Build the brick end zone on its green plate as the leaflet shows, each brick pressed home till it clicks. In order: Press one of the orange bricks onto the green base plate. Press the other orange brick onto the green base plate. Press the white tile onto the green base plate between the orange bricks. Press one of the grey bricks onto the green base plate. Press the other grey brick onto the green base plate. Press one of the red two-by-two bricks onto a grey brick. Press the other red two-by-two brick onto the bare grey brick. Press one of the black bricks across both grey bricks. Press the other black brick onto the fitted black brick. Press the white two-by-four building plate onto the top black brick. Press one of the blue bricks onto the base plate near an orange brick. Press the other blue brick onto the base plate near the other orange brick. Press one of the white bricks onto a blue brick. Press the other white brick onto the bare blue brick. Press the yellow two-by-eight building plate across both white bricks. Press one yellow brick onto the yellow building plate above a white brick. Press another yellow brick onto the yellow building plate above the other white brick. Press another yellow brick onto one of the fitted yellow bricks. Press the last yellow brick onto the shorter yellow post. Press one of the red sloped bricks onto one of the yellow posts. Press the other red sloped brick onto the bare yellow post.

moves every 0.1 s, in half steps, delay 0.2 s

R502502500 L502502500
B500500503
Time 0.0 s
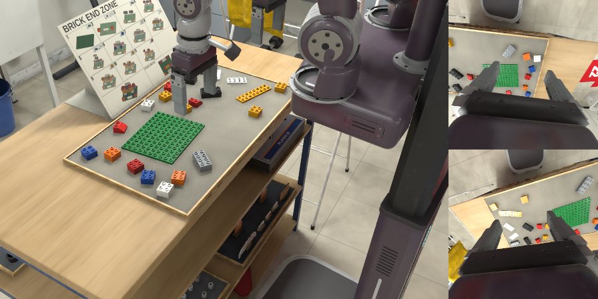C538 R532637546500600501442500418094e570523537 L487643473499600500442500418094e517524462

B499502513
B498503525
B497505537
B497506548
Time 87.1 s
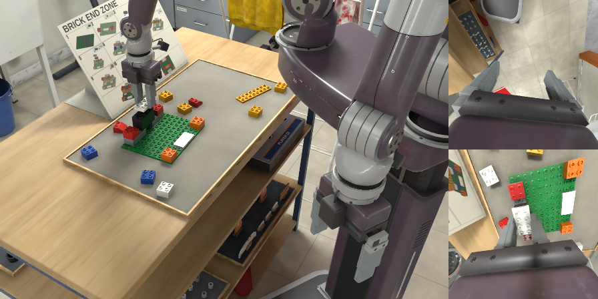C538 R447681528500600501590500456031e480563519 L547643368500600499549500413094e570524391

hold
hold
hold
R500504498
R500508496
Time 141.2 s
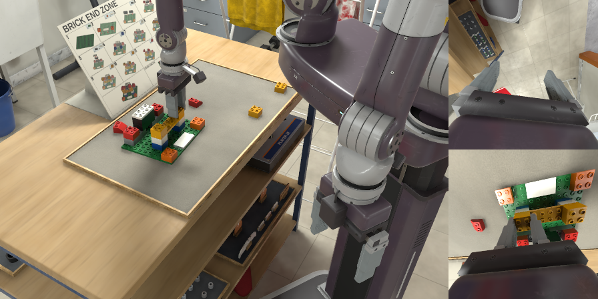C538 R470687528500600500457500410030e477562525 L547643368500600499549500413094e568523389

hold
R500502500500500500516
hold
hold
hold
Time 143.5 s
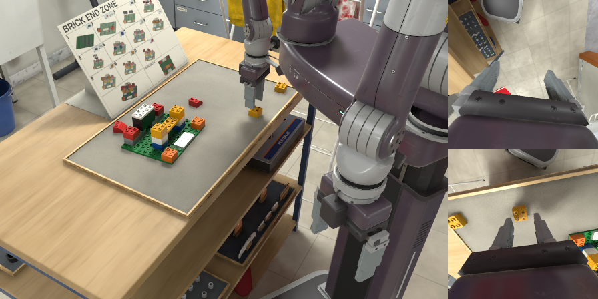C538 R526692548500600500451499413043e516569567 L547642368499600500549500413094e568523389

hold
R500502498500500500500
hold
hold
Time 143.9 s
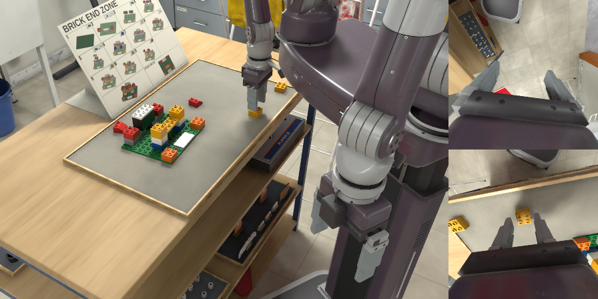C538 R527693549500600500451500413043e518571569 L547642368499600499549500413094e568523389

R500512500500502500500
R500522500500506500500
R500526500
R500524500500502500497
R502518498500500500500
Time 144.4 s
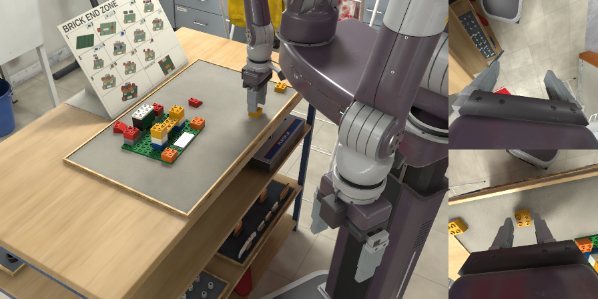C538 R527696549500600500449500414043e518574569 L547642368499600499549500413094e568523389

R502510498500500500497
R500504500
R500502500500500500497
hold
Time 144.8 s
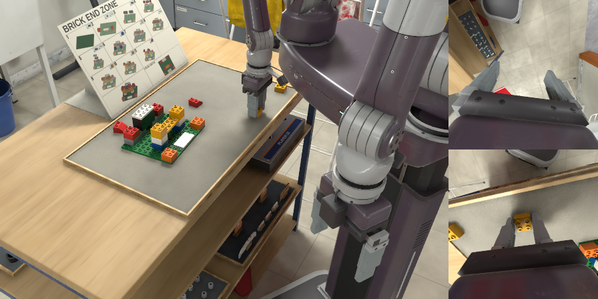C538 R527700548500600500448500414037e518578570 L547642368499600499549500413094e568523389

R500502500500500500497
hold
R500500500500500500497
hold
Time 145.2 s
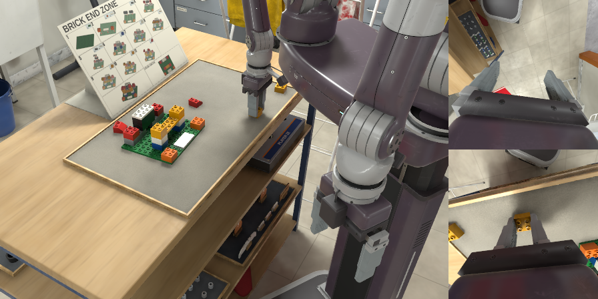C538 R527700549500600499448500414031e518578570 L547642368499600499549500413094e568523389

hold
R490476495502500500490
R477452490502498500490
R445444480500496500490
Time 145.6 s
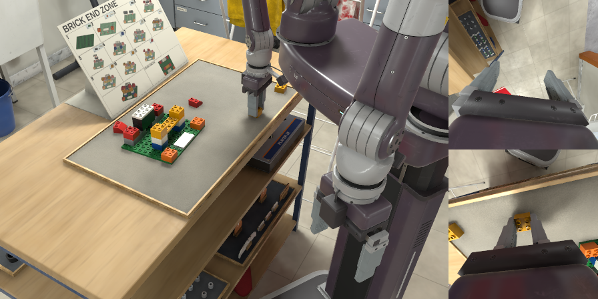C538 R527699549500600499448500414031e518578570 L547642368499600499549500413094e568523389

R416446470
R400452465498496500500
R396460463498494502500
R394466462498492502500
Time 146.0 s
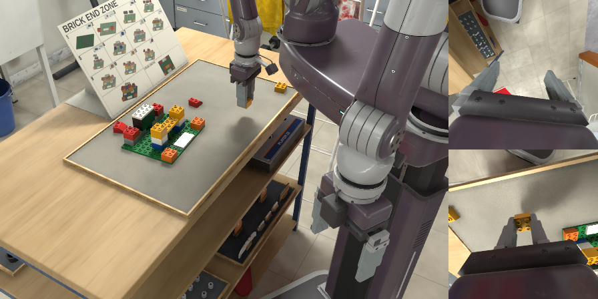C538 R516688545501600501450501414030e504564559 L547642368499600499549500413094e568523389

R395468460498492502500
R393474460498494502500
R392482462498494502500
R410492470
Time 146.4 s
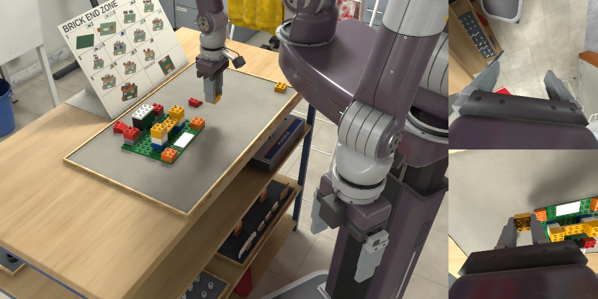C538 R493679536501600501454501411030e489554538 L547642368500600499549500413094e568523389

R433504477
R461514485500498502500
R482518493
R494512498
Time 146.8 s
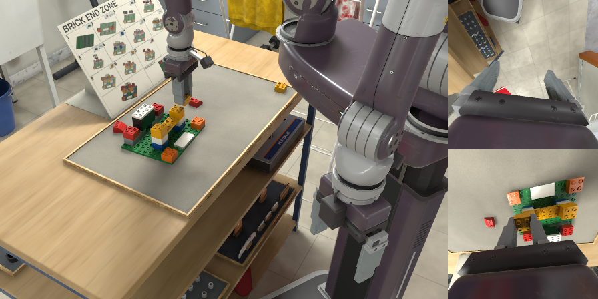C538 R473677529501600500456500410030e482552525 L547643368500600499549500413094e568523389

R500506500500500500500
hold
hold
R500502500
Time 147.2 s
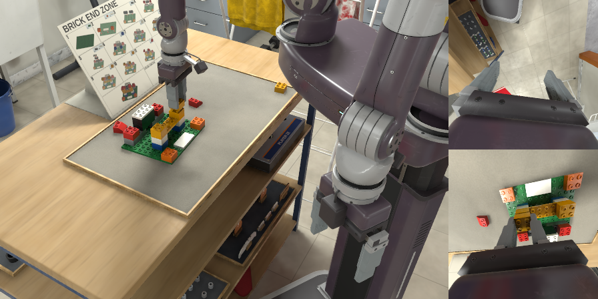C538 R471680528500600500457500410030e480555524 L547643368500600499549500413094e568523389

R500506500
R498510502
R496512502
R498512502
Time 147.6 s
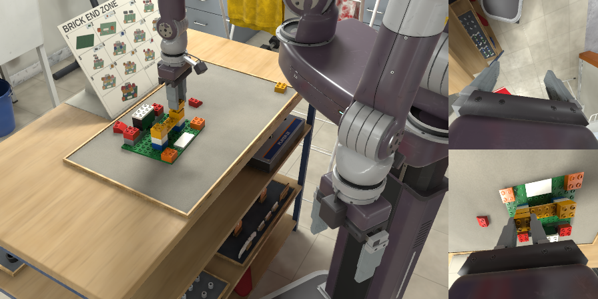C538 R470680528500600500457500410030e480555524 L547643368500600499549500413094e568523389

R500514500
R500518500
R500520500
hold
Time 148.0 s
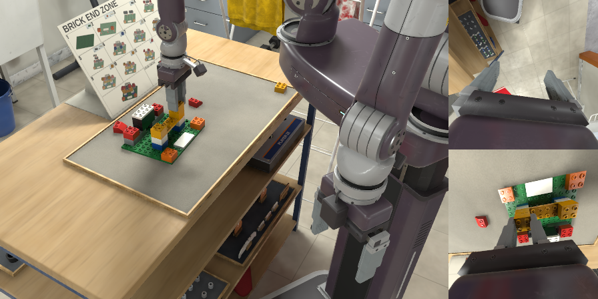C538 R470682528500600500457500410030e480557525 L547643368499600499549500413094e568523389

hold
R502512500
R502504500
hold
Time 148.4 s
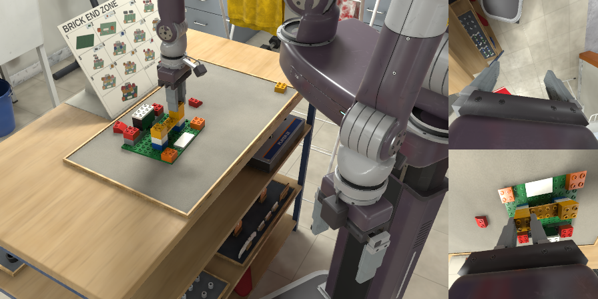C538 R470682528500600500457500410030e479557525 L547643367499600500549500413094e568523389

hold
hold
R502502500
hold
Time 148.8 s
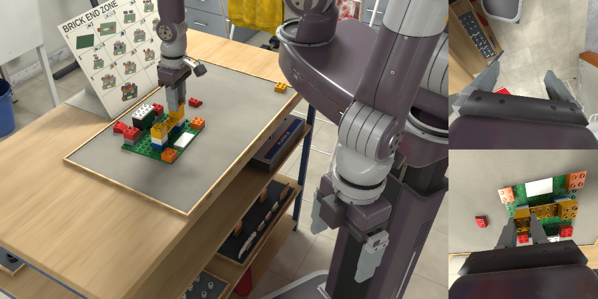C538 R470682528500600500457500410030e480557525 L547643368499600499549500413094e568523389

hold
hold
R502502500500500500516
hold
hold
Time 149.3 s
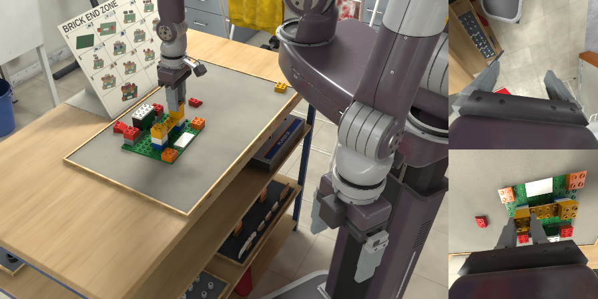C538 R470682528500600500457500410030e480557525 L547642368500600499549500413094e568523389

R500500500
hold
hold
R508474505
R517452511500500500497
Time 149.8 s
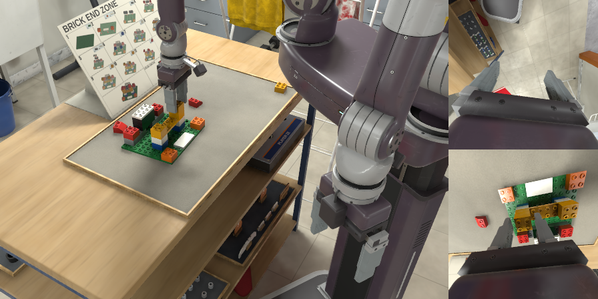C538 R470682528500600500457500410046e480557525 L547642368500600499549500413094e568523389

R550464534
R582486556e554482558 Le498500500
R598502567
R601510569
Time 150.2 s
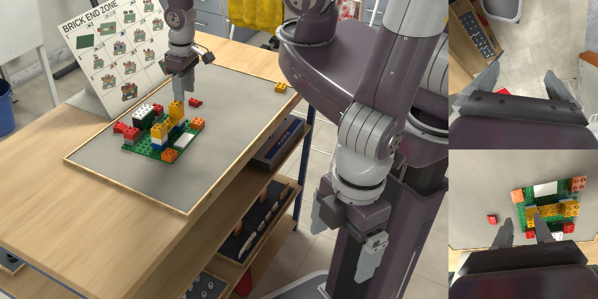C538 R480674535500600500457500410043e488549531 L547643367499600499549500413094e568523389

R601512569500498500500
R601516569
R601520569
R601524569
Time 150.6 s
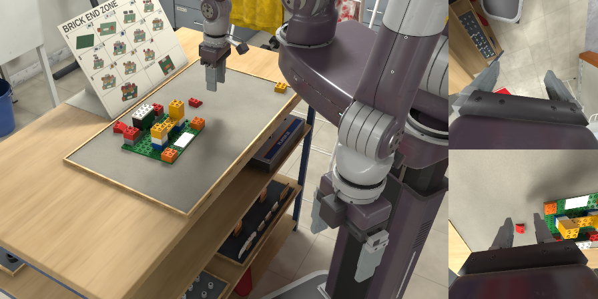C538 R500677549499600499458499409043e499550545 L547642368499600500549500413094e568523389

R601526569
R602528567
R600530565
R598532567502498498500
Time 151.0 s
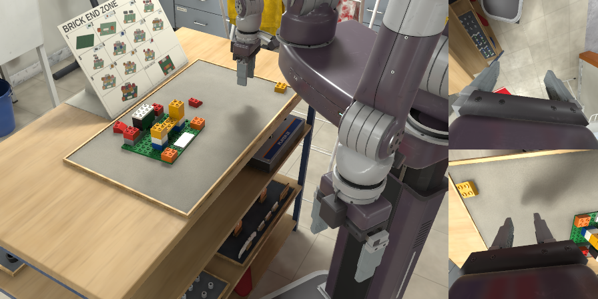C538 R522682564499600499458499409043e520555562 L547642368499600500549500413094e568523389

R590534562
R578534556
R557532540
R538530527e535530522 Le500498500
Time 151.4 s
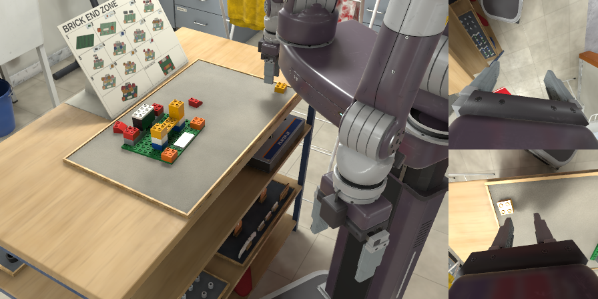C538 R543688578500600499459499409043e541562571 L547642368499600500549500413094e568523389

R519520517e519518519 Le500500500
hold
R502502502
hold
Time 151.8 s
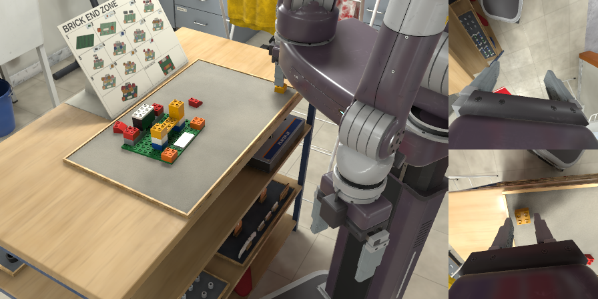C538 R550693584500600499459500409043e549568575 L547642368499600499549500413094e568523389

hold
R500510500500502500500
R500520498
R500526496
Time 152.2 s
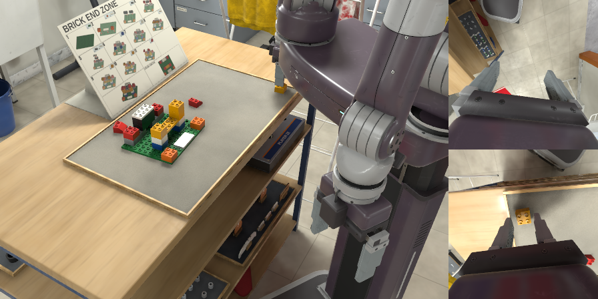C538 R550693584500600500459500409043e549568575 L547642368499600499549500413094e568523389

R500526496500500500497
R500518500
R500510500
R500504500502500500497
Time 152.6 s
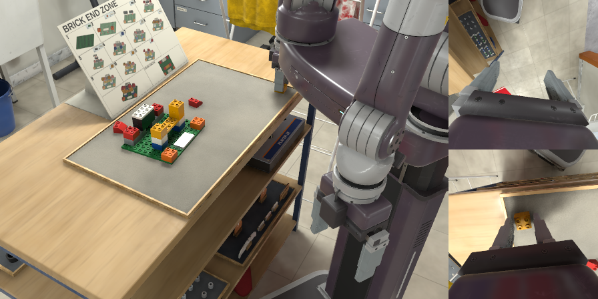C538 R550698583500600500458500409040e550573576 L547642368499600499549500413094e568523389

hold
R500502500500500500497
hold
R500500500500500500497
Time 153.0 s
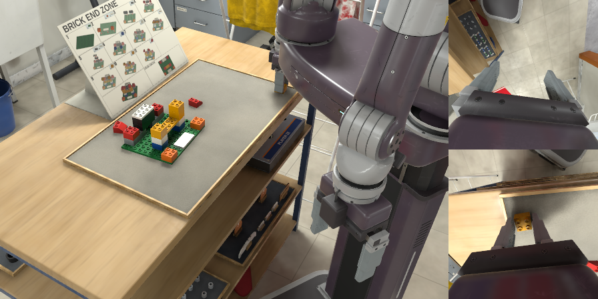C538 R550699583500600500458500409034e550574576 L547642368499600499549500413094e568523389

hold
R500502498500500500497
hold
hold
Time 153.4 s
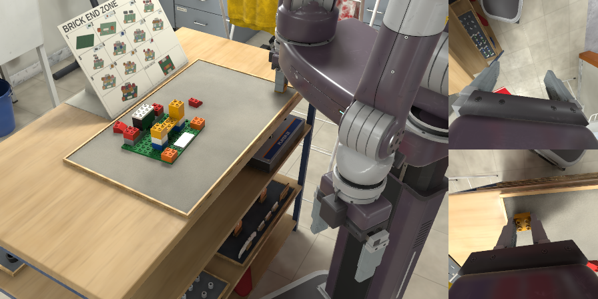C538 R550699584500600500458500409031e550574576 L547642368499600499549500413094e568523389

hold
R491476491500500500490
R475452480500500500490
R447452456500500500490
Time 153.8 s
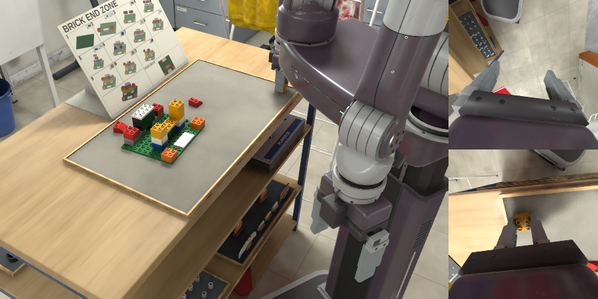C538 R550699583500600500458500409031e550574576 L547642368499600499549500413094e568523389

R423462432
R411468422
R409474419
R409476419
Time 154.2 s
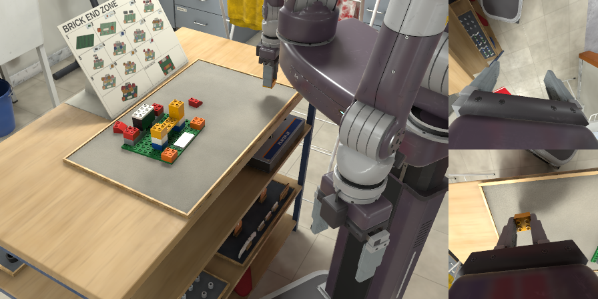C538 R536688573500600501458501409030e539564573 L547642368499600499549500413094e568523389

R409476419500500502500
R409476419
R409478419
R407478419
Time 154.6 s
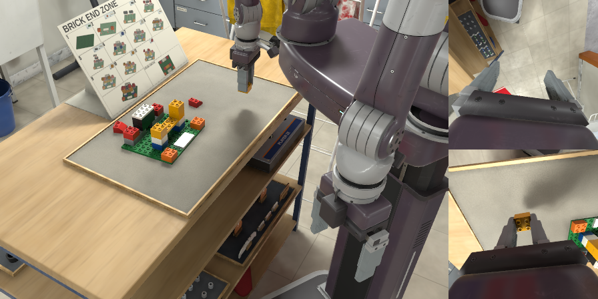C538 R516683555501600501458501409030e515558562 L547642368499600499549500413094e568523389

R407478421
R409478421
R409478421
R407478421
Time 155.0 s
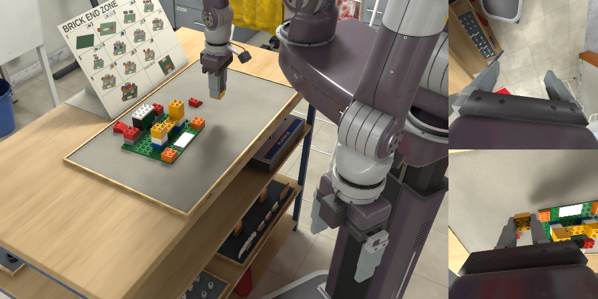C538 R496677538500600501458501409030e494552542 L547642368500600499549500413094e568523389

R407482421
R407496421e474502412 Le498500500
R411512424e475520422 Le498500500
R424518437
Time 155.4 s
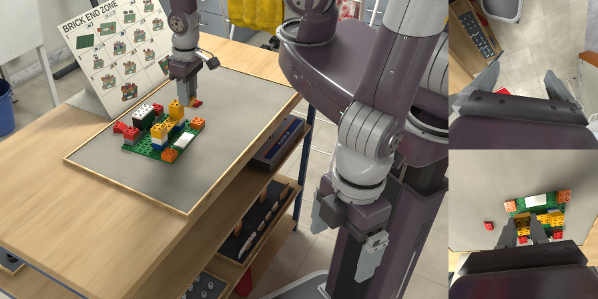C538 R476673520500600500458500409030e484548520 L547642368499600499549500413094e568523389

R443522452
R466524470
R485522485
R496514496
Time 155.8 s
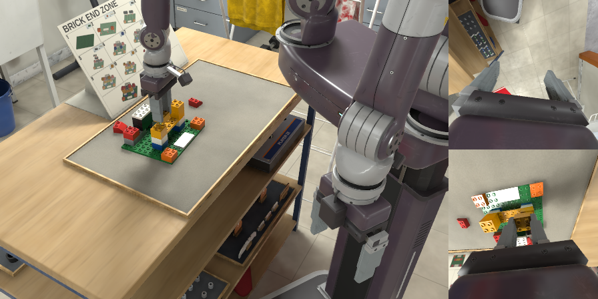C538 R461677508500600501458501409030e479553506 L547643368500600499549500413094e568523389

hold
hold
hold
R502504500
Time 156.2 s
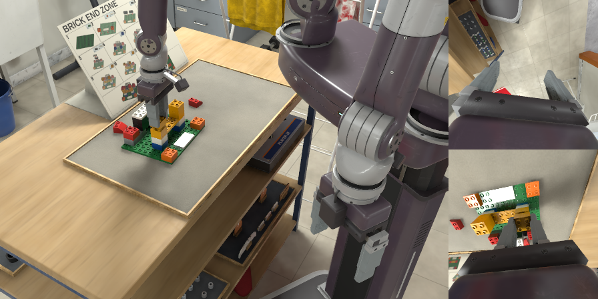C538 R460679506500600500458500409030e477556505 L547643368500600499549500413094e568523389

R500506500
R498510500
R498512502
R498512502
R500516502
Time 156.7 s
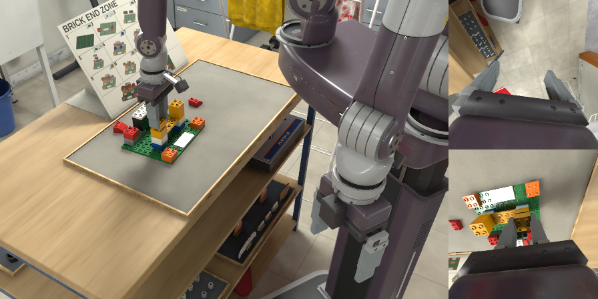C538 R460680506500600500458500409030e477557505 L547643368500600499549500413094e568523389

R500522502
R500526502
hold
hold
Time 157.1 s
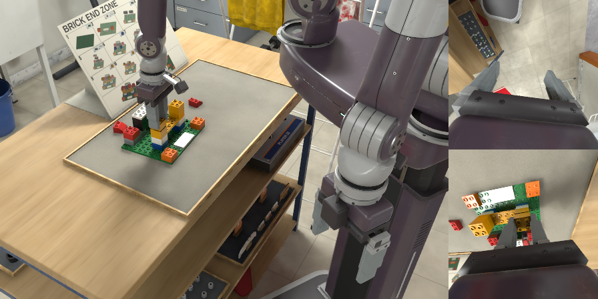C538 R460681507500600501458501409030e476558505 L548643367499600500549500413094e568523389

R500510500
R500504500
R500502500
hold
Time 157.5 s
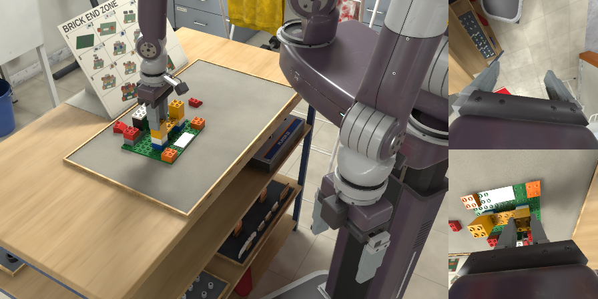C538 R460682507500600500458500409030e476558505 L547643368499600500549500413094e568523389

hold
R500502500500500500516
hold
hold
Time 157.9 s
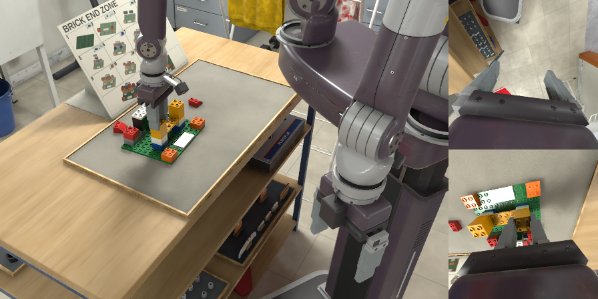C538 R460682507500600500458500409030e476558505 L547642368499600499549500413094e568523389

hold
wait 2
R496474506500500500497
R483452513500496500500
R449470535500486500500
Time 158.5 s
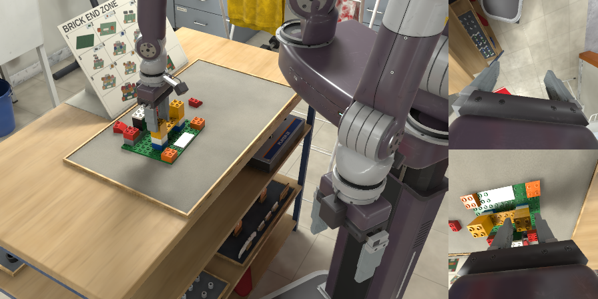C538 R459682507500600500458500409046e476558505 L547643368500600499549500413094e568523389

R416504556498476500500
R401526567498472500500
R403536567500470500500
R424554555502476502500
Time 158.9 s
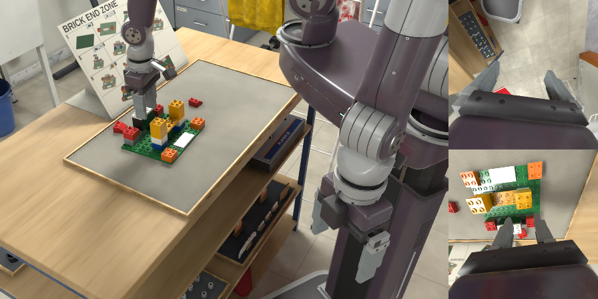C538 R446677516500600500470500405043e475560512 L547643368499600500549500413094e568523389

R447566538502484502500
R466562524502492502500
R479548517502496502500
R489528509
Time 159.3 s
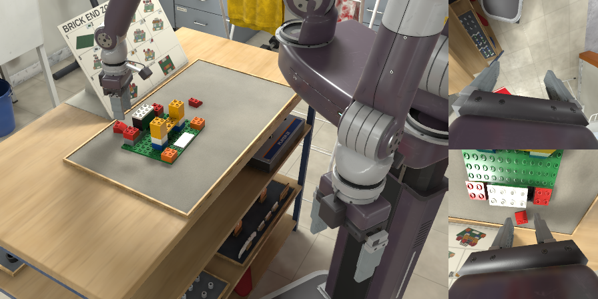C538 R431687525501600500484500401043e471575516 L547642368499600499549500413094e568523389

hold
R502502500500500502500
hold
hold
